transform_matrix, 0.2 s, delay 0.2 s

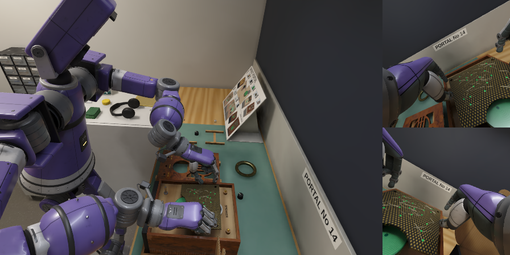R 511 -284 1074, 57 9 -82, 82 -6 57, 17, tips 14 24 124, 15 69 126, 6 44 74, -10 40 66. L 514 -117 1066, 26 -14 -96, -97 -4 -25, 17, tips 14 -25 124, 16 -70 126, 6 -43 74, -10 -40 66. Base. Camera 483 -619 1641, -5 81 -58, 100 7 2
right matrix: -0.002 0.821 0.570 0.511 0.995 -0.058 0.087 -0.284 0.104 0.567 -0.817 1.074; gripper: 0.017; thumb: 0.014 0.024 0.124; index: 0.015 0.069 0.126; middle: 0.006 0.044 0.074; ring: -0.010 0.040 0.066
left matrix: 0.003 -0.966 0.257 0.514 -0.990 -0.039 -0.135 -0.117 0.141 -0.254 -0.957 1.066; gripper: 0.017; thumb: 0.014 -0.025 0.124; index: 0.016 -0.070 0.126; middle: 0.006 -0.043 0.074; ring: -0.010 -0.040 0.066
base: 0.000 0.000 0.000

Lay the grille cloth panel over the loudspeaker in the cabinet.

right matrix: -0.002 0.853 0.523 0.544 0.993 -0.062 0.104 -0.275 0.121 0.519 -0.846 1.065; thumb: 0.023 0.025 0.124
left matrix: 0.019 -0.978 0.206 0.546 -0.989 -0.049 -0.138 -0.116 0.145 -0.201 -0.969 1.057; thumb: 0.024 -0.025 0.125; index: 0.016 -0.069 0.125
